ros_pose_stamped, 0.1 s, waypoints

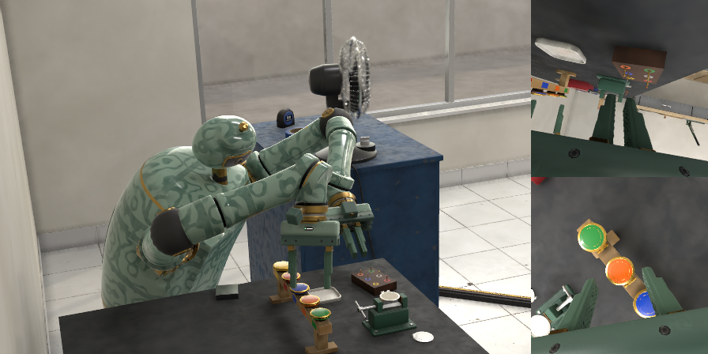R 604 -394 116, 6 -33 -94, -99 -17 0, 56. L 630 -125 72, 46 -75 -48, 85 52 -1, 12. Camera 1091 -1822 832, -35 88 -31, 93 35 -6
right_pose: {position: {x: 0.6038, y: -0.3941, z: 0.1162}, orientation: {x: 0.753, y: -0.636, z: 0.131, w: 0.109}}
right_gripper: {position: 0.0558}
left_pose: {position: {x: 0.6302, y: -0.1250, z: 0.0718}, orientation: {x: 0.418, y: 0.751, z: -0.252, w: 0.445}}
left_gripper: {position: 0.0116}

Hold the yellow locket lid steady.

right_pose: {position: {x: 0.6035, y: -0.3941, z: 0.1154}, orientation: {x: 0.753, y: -0.636, z: 0.131, w: 0.109}}
left_pose: {position: {x: 0.6298, y: -0.1252, z: 0.0703}, orientation: {x: 0.417, y: 0.752, z: -0.256, w: 0.442}}
